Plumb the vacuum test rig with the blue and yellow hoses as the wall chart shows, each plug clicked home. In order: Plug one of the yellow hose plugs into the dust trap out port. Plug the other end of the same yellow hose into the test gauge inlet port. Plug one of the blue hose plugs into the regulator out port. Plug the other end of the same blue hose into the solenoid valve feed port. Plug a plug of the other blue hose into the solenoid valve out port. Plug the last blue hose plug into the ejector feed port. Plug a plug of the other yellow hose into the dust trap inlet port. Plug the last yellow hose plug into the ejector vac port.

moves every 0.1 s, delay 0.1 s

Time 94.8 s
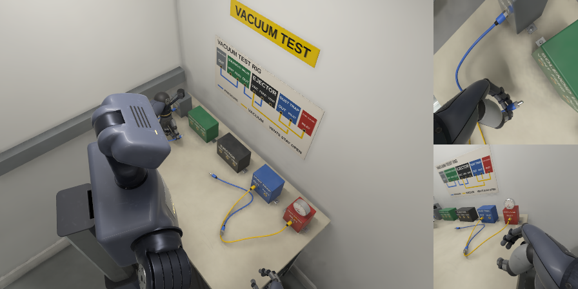C553 R538780317459567563576487563026t515526625i524567625m506568625r490540566l479539560e465749247 L452795487547568444549427453008t514467624i524443625m507445625r490458556l478458551e401752432

hold
hold
hold
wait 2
L512504509501498500500e502495511
L523509519501497499500e509494521
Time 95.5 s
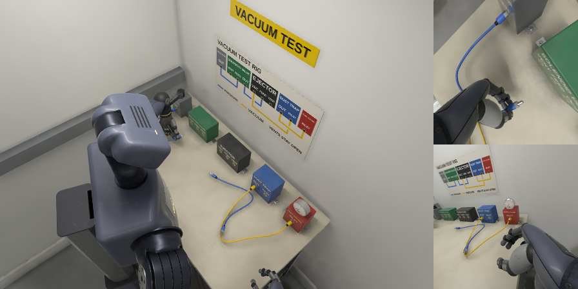C553 R538780317459567563577487563026t515526625i524567625m506568625r490540566l479539560e465749247 L452795487547568444549427453008t514467624i524443625m507445625r490458556l478458551e401752432

L527510524502497499500e518497522
L527510523502497499500e522500518
L522505518
L515501512
L509499508
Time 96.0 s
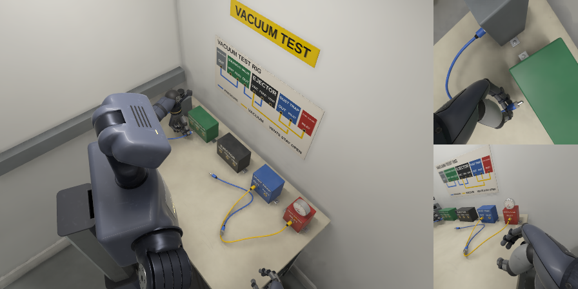C553 R538780317459567563577487563026t515526625i524567625m506568625r490540566l479539560e465749247 L465800498550568447550427453008t514467624i524443625m507445625r490458556l478458551e410750443

L506500505
L505500503500499500500
L505499503
L504498503
L505498504
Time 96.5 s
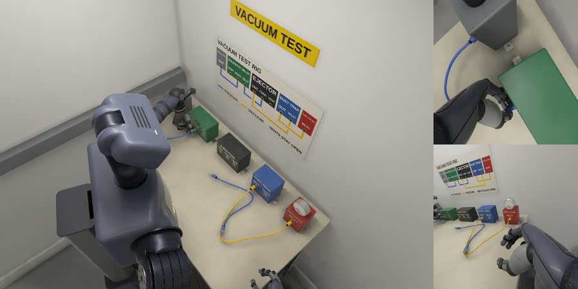C553 R538780317459567563576487563026t515526625i524567625m506568625r490540566l479539560e465749247 L468799501551568448551427454007t514466624i524443625m507445625r490458556l478458551e413749445

L507498505500499501500
L508498505
L508499505
L508498505
L509498506
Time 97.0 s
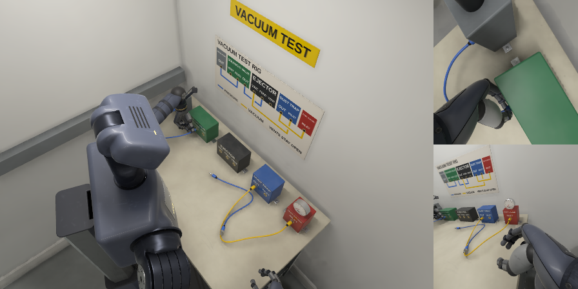C553 R537780316460567563576487563026t515526625i524567625m506568625r490540566l479539560e465749247 L470799502550569448552428455007t512466624i523443625m507445625r490458556l478458551e415749447

L510498506
L511497507501499499500
L511497507
hold
hold
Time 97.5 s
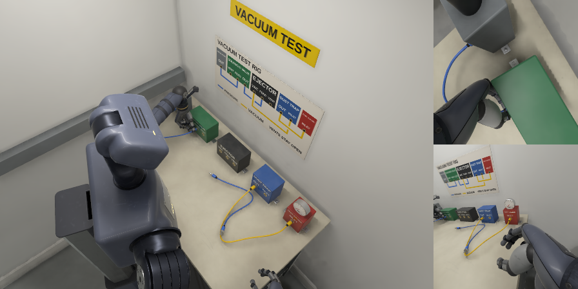C553 R537780316460567563576487563026t515526625i524567625m506568625r490540566l479539560e465749247 L471799503550569448553428455007t511466624i523443625m507444625r490458556l478458551e417748449

hold
L504499502500500499500
L500500500500499500500
L499500499
L498500498
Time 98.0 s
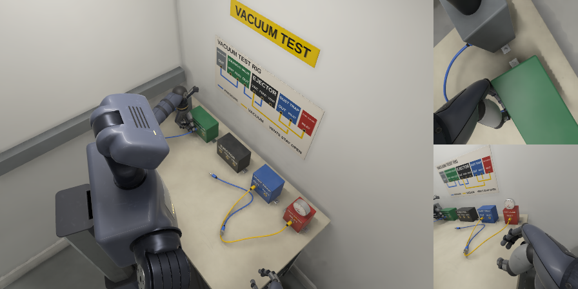C553 R537780316460567563577487563026t515526625i524567625m506568625r490540566l479539560e464749247 L471799503550569448553428456007t511466624i523443625m507444625r490458556l478458551e417748448

Lt506476491i498514495r500499500
L499500498
hold
R500500500
Lt504475491m498512494
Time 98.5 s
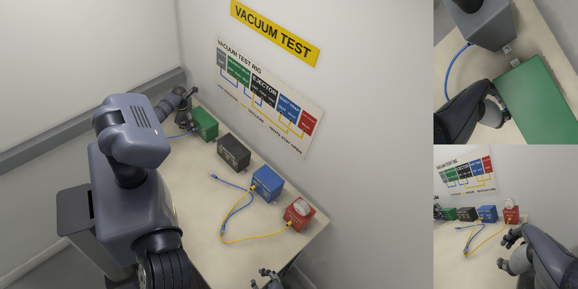C553 R538780317459567563577487563026t515526625i524567625m506568625r490540566l479539560e465749247 L470799503550569448554428456007t513466624i525444626m507444625r490457556l478458551e416749448

Lt504482494i497508497m499507496r500501502l500501501
L500500499t502496498i498498499m499496499r501504504l501501502
Lt502506500i499490500m500489500r500502508l501502507
Lt502508500i500490499m500489500r500501507
Lt502508501i499491500m500492501
Lt500504500i499496500r500500502l500500502
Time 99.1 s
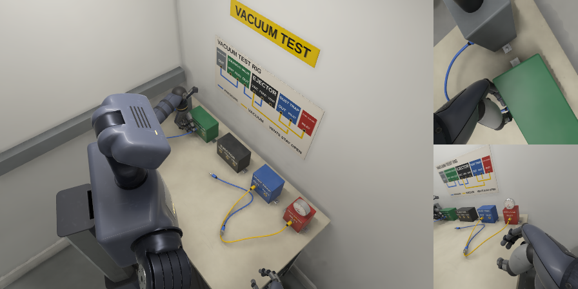C553 R538780317459567563576487563026t515526625i524567625m506568625r490540566l479539560e465749247 L470799502550569448554428456020t515471624i524436625m507435625r490460564l479460557e416749448

Lt500501500i499499500m499500500
Li500501500r500500501
Ll500501501
L499498501
L495493503
L488486505500501500500
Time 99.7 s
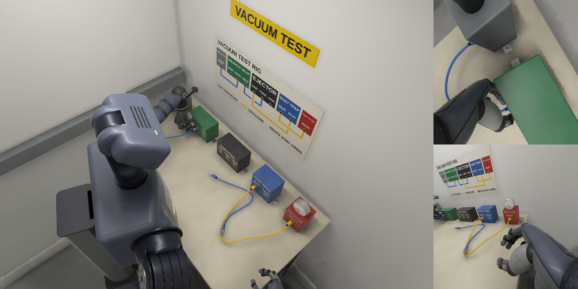C553 R538780317459567563577487563026t515526625i524567625m506568625r490540566l479539560e465749247 L470799503550569448554428456027t515474624i523433625m506433625r490460566l478461560e416749448

L481481502500504500500
L476478498500507500500
L473477490500510500500e465485501
L471477483500512500500e453475502
L472478480500512500500e454471501
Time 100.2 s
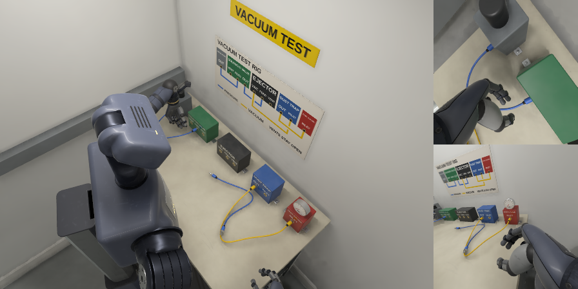C553 R538780317459567563576487563026t515526625i524567625m506568625r490540566l479539560e465749247 L458788501544570443548428449027t515474624i523433625m506433625r490460566l478461560e406744449

L476482482499512500500e462473500
L486490489e478484500
L496497496499503500500
hold
hold
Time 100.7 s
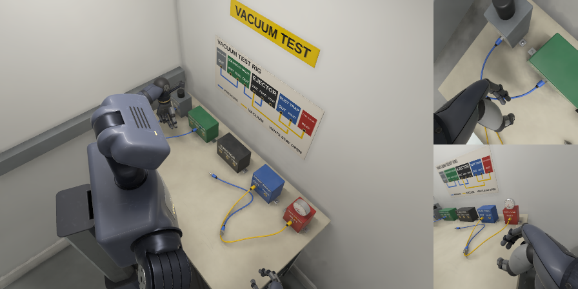C553 R538780317459567563577487563026t515526625i524567625m506568625r490540566l479539560e465749247 L449782494535569437541428444027t515474624i523433625m506433625r490460566l478461560e390734449

R500502508495505502500 L505500493503505495500
R500503516491511503500 L510499485506510489500
R500504521489513501500 L513499480507513487500
R501504522489513499500 L516500477507513487500
R501504522489513498500 L519500475507513487500
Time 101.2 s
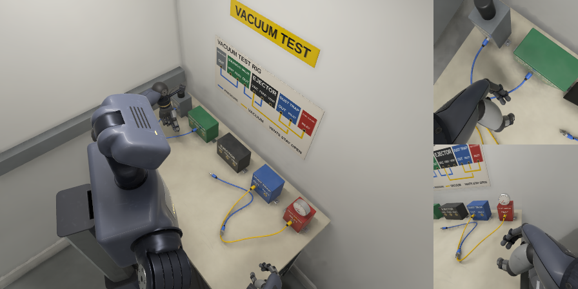C553 R538782323467574559585497552026t515526625i524567625m506568625r490540566l479539560e463750248 L454781488536569437520429433027t515474624i523433625m506433625r490460566l478461560e387737443

R501503521489513497500 L521499473507513487500
R500502518489512495500 L521499471507512487500
R500502513490512494500 L521499470507512487500
R500501507494508496500 L521499471507513487500
L522500471507513487500
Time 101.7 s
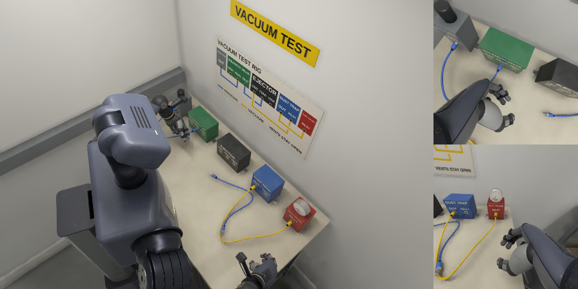C553 R539783333485586550595498532026t515526625i524567625m506568625r490540566l479539560e457755258 L466781472538569438487438423027t515474624i523433625m506433625r490460566l478461560e385742430

L522500470507512487500
L522499470507512487500
L521499471507513487500
L521499472507513487500
L521499472507512488500
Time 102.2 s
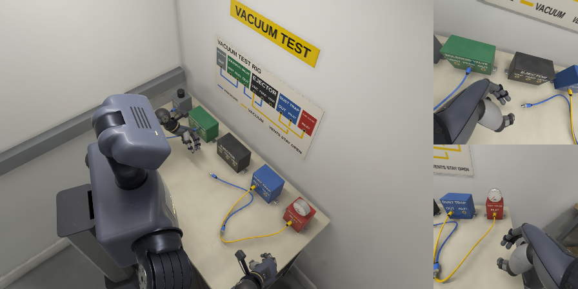C553 R539783333486586549595498531026t515526625i524567625m506568625r490540566l479539560e455756260 L477781456539568438454456423027t515474624i523433625m506433625r490460566l478461560e384746418

L522500471508512488500
L522500471508512487500
L521499471507512487500
L521499471507512487500
L521499472508512487500
